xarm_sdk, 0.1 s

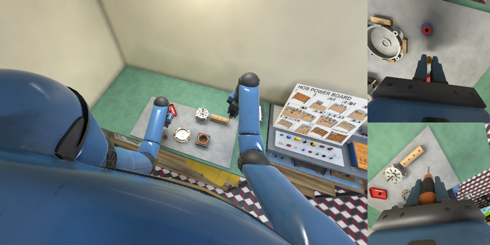R 600 -20 241, -1 0 -100, -34 -94 0, 30. L 461 329 69, 0 1 -100, -10 99 1, 14. Base. Head 25 60. Camera 90 28 912, 45 21 -87, 43 -90 0
right.set_servo_cartesian([600.0, -19.7, 241.1, 179.8, 0.3, -19.6])
right.set_gripper_position(272)
left.set_servo_cartesian([461.1, 329.0, 69.2, 179.7, 0.0, -174.0])
left.set_gripper_position(125)
base.move(0.0, 0.0, 0.0)
head.move(25.2, 60.3)

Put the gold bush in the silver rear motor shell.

right.set_servo_cartesian([599.9, -19.6, 241.4, 179.8, 0.3, -19.6])
right.set_gripper_position(221)
left.set_servo_cartesian([461.9, 277.1, 68.6, 180.1, 0.1, -174.0])
left.set_gripper_position(0)
base.move(0.0, 0.1, 0.0)
head.move(25.1, 60.3)
